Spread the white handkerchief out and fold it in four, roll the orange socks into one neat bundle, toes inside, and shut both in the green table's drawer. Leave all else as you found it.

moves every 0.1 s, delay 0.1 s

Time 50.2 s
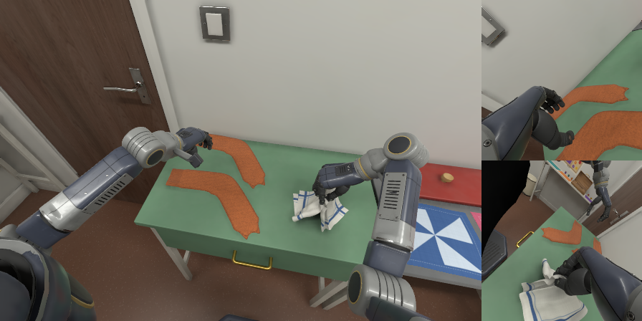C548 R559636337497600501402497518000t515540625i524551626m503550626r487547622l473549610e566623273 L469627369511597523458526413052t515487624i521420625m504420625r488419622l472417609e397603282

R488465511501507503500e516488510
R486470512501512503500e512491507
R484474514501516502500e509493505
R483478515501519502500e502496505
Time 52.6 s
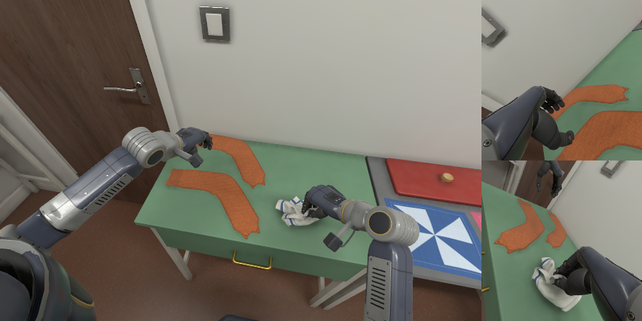C548 R549644328489597520452477585000t515540625i524551626m503550626r487547622l473549610e555636233 L469627369511597523458526413052t515487624i521420625m504420625r488419622l472417609e397603282

R516514467503500502500
R515514468503500502500
R514513470503500502500
R512513475502500502500
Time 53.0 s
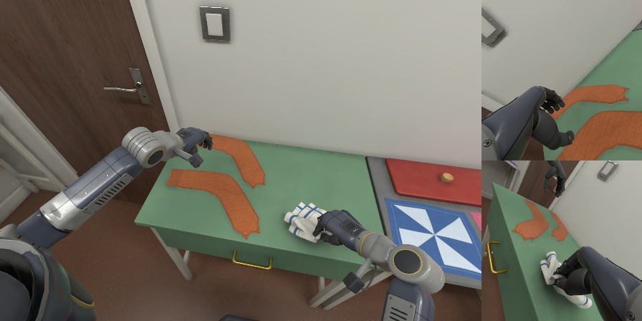C548 R555650314486596525453472584000t515540625i524551626m503550626r487547622l473549610e546634218 L469627369511597523458526413052t515487624i521420625m504420625r488419622l472417609e397603283

R510512479502500501500
R508512482502500501500
R507512483
R507511484501500501500
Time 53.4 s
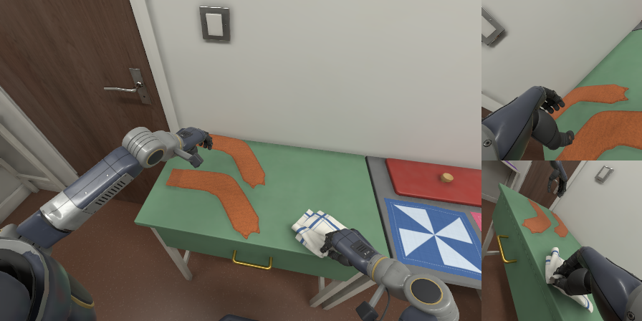C548 R560655305484595528454468583000t515540625i524551626m503550626r487547622l473549610e539631211 L469627369511597523458526413052t515487624i521420625m504420625r488419622l472417609e397603283

R507510486501500501500
R506508489501500501500
R504505492
hold
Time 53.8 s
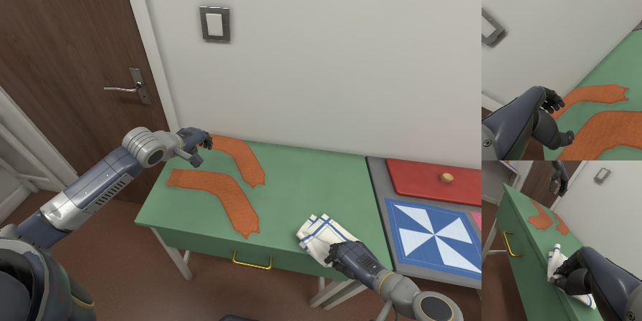C548 R562659300483594530454466582000t515540625i524551626m503550626r487547622l473549610e536630209 L469627369511597523458526413052t515487624i521420625m504420625r488419622l472417609e397603283

hold
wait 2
Rt502522491i495488495m501493497r500502500l499501500
R501500498t501508496i497498499m501505499r499511501l499506501
R502499496t501487500i498515501m501517500r499521501l498520501
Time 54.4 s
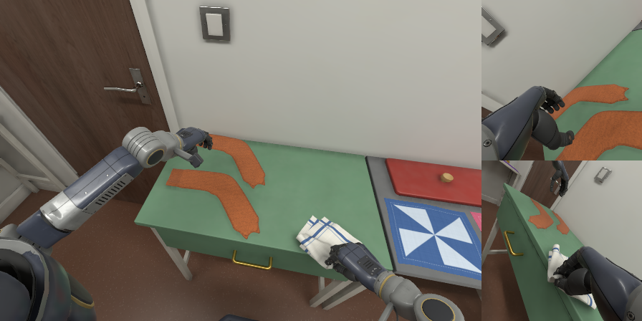C548 R562659300483594529454466582000t515540625i524551626m503550626r487547622l473549609e535630209 L469627369511597523458526413052t515487624i521420625m504420625r488419622l472417609e397603283

R502499495t501477500i499522499m500528501r500523501l500527500
R502499496t501473500i499524498m501523499r501516500l501521499
R503499496t500484500i499515499m501512499r501509499
R503499495t500495500i500506500r501507499l501505499
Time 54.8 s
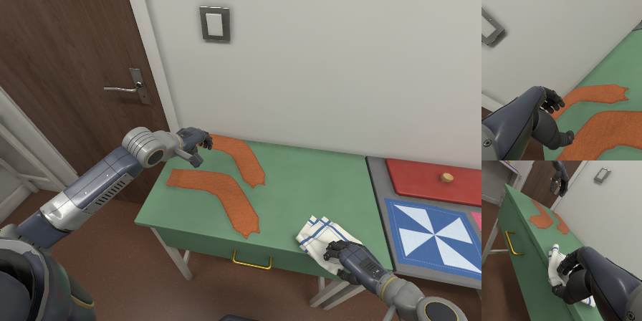C548 R563659298483594529454466582035t515522625i521571626m503574627r487570623l472574610e535629209 L469627369511597523458526413052t515487624i521420625m504420625r488419622l472417609e397603283

R503498494
R503495493t500501500i500499500
R504491493
R505486493500501500500
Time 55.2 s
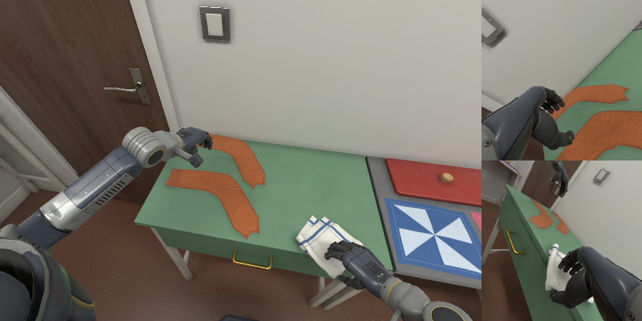C548 R564658296483594530454466582045t515517625i521577626m505577625r488577622l473579609e534629209 L469627369511597523458526413052t515487624i521420625m504420625r488419622l472417609e397603283

R506481493499502500500
R507475495498505499500
R508470499497507498500
R508468504495508498500
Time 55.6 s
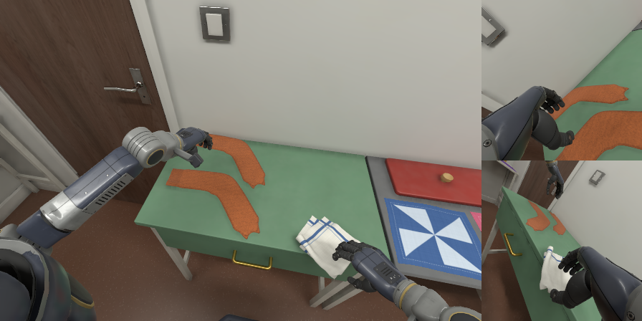C548 R567650294485595529457468584044t515517624i521576625m505577625r488577622l473579609e534629210 L469627369511597523458526413052t515487624i521420625m504420625r488419622l472417609e397603283

R509470511495508498500
R513475522495504498500
R516481531495500498500
R517485536496497498500
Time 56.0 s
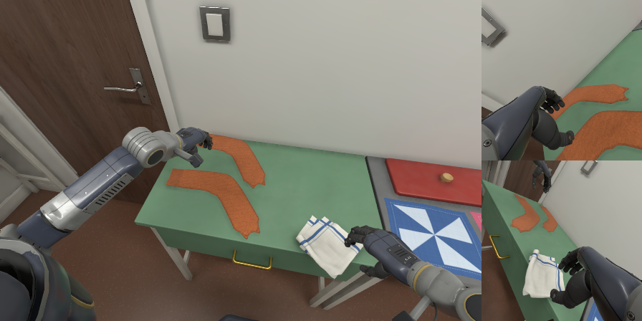C548 R571637299491597523465475590044t515517624i521576625m505577625r488577622l473579609e543634219 L469627370511597523458526413052t515487624i521420625m504420625r488419622l472417609e397603283

R516489536496496499500
R512492528497497499500
R508494518499498499500
R504497508
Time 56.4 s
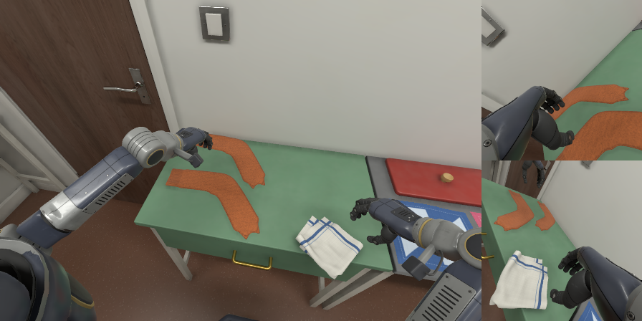C548 R578632314492598516460482590044t515517624i521576625m505577625r488577622l473579609e557636239 L469627369511597523458526413052t515487624i521420625m504420625r488419622l472417609e396603282

hold
hold
hold
hold
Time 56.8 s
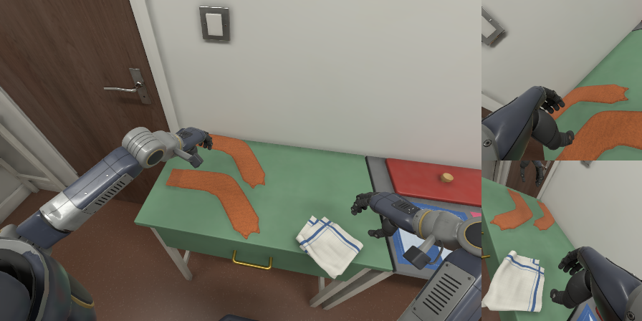C548 R579632316493598516459482590044t515517624i521576625m505577625r488577622l473579609e559635242 L469627369511597523458526413052t515487624i521420625m504420625r488419622l472417609e397603282

B503507503
B508519508
B513531513
B517541517
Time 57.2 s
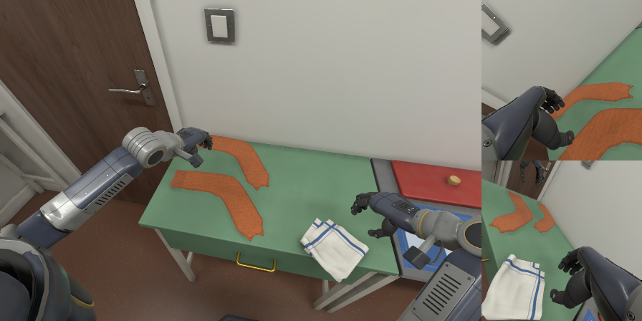C548 R578632317492598517460482590044t515517624i521576625m505577625r488577622l473579609e558635242 L468626370510597524458526413052t515487624i521420625m504420625r488419622l472417609e396603283

B521550521
B523555523
B522555523
B521552522
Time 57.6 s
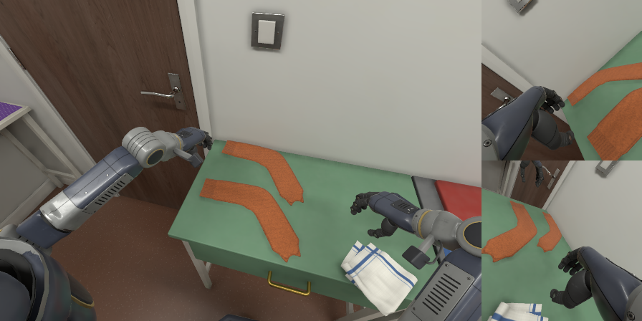C548 R579632316493598516459482590044t515517624i521576625m505577625r488577622l473579609e562635239 L469627369511597523459526413052t515487624i521420625m504420625r488419622l472417609e400603281

R501499497500500500500 B519547520
B516538516
B511527511
B506514506
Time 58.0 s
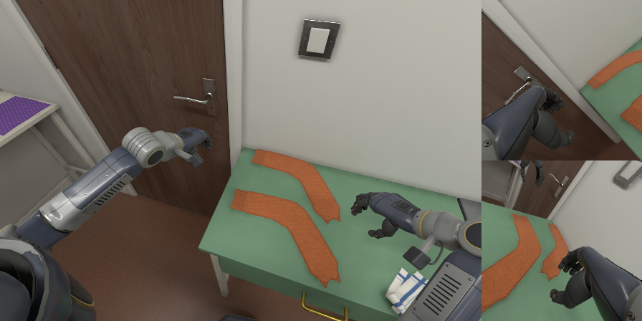C548 R579631316493599516459483590044t515517624i521576625m505577625r488577622l473579609e560635241 L470627369511597523459526413052t515487624i521420625m504420625r488419622l472417609e398603282

hold
hold
hold
hold
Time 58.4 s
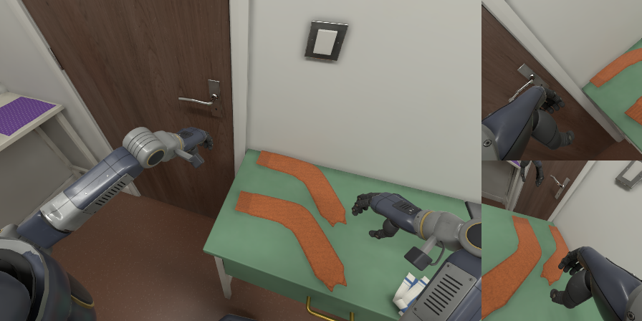C548 R579632316493598516460482590044t515517624i521576625m505577625r488577622l473579609e558635242 L469626369511597524458526413052t515487624i521420625m504420625r488419622l472417609e396603283

hold
hold
hold
hold
